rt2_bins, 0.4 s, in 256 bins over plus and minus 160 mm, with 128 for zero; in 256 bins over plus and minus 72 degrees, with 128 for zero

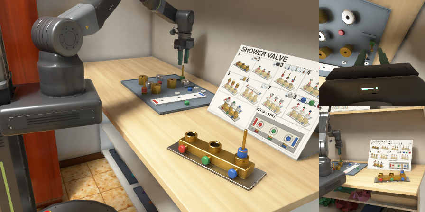R 673 354 916, 0 0 -100, 89 45 0, 37. Base. Camera 53 -951 1258, 33 86 -38, 94 -34 2

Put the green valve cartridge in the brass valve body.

0 129 127 77 128 128 128 169 128 128 128
